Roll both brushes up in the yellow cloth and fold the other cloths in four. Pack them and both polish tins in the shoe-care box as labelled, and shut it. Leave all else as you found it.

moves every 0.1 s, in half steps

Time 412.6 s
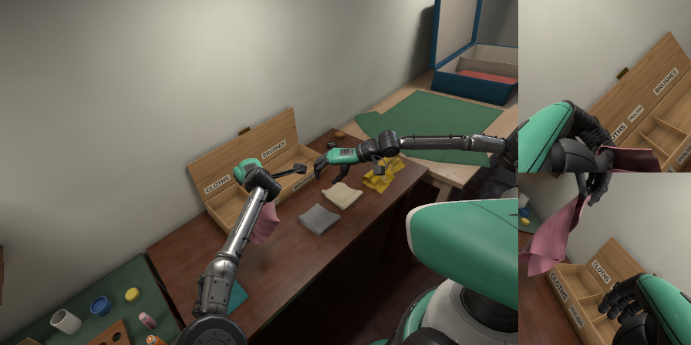C541 R534661414464593511411463526040t515519624i521574625m504574625r488575622l472577609e655628385 L476635393488593535529537412000t516454621i521442625m504445624r488447622l472445609e467598273

hold
hold
hold
R494500499496500499500e491488502 L500502500500506500500
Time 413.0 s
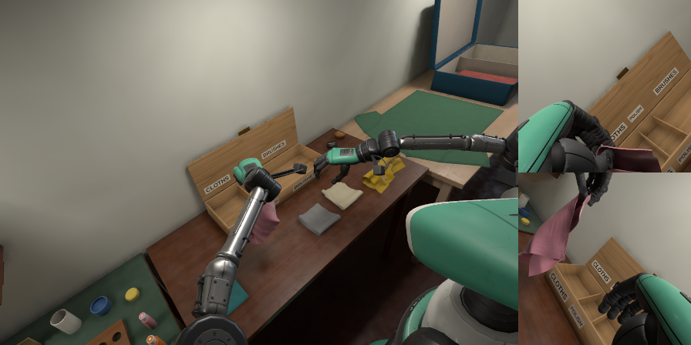C541 R534661414464593511411463526040t515519624i521574625m504574625r488575622l472577609e655628385 L476635393488593535529537412000t516454621i521442625m504445624r488447622l472445609e467598273

R488500497490502498500 L498504502500510500500
R482500496488504497500 L496506501500516500500
R481504494486504497500 L496508501500518500500
R479506493486504497500 L498508502500520498500
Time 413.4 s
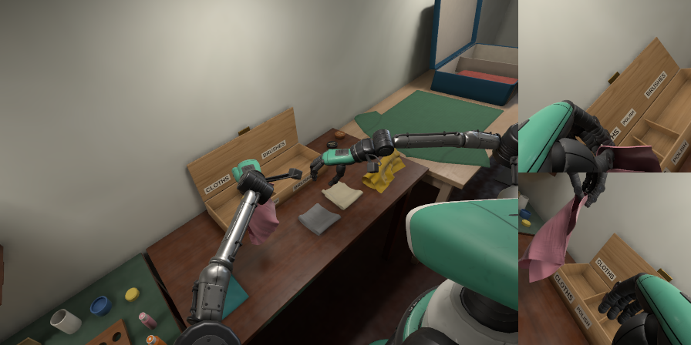C541 R531661413466594503411467531040t515519624i521574625m504574625r488575622l472577609e652625386 L476636394492593536519537409000t516454621i521442625m504445624r488447622l472445609e465600272

R479504495484506496500 L497508503500522498500
R479504495482506498500 L497510503500524500500
R477504495480506497500 L495512503500524500500
R475506494480506497500 L495512503500526500500
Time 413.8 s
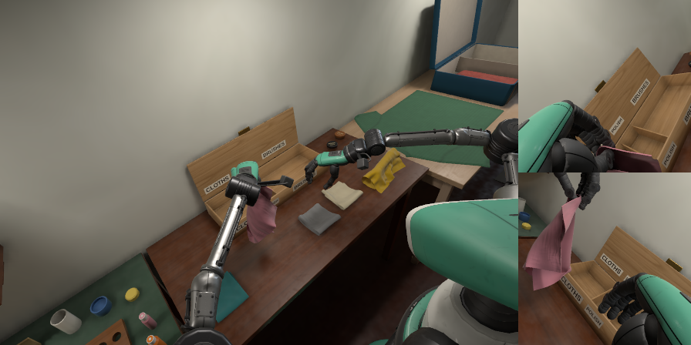C541 R526662411468595492412474539040t515519624i521574625m504574625r488575622l472577609e647623389 L475639395499593537504537407000t516454621i521442625m504445624r488447622l472445609e462605271

R473506494480508499500 L495512503500528498500
R473508492480508499500 L497512503502528498500
R471508491478510499500 L497512503502528500500
R471508491476510499500 L495512503500528500500
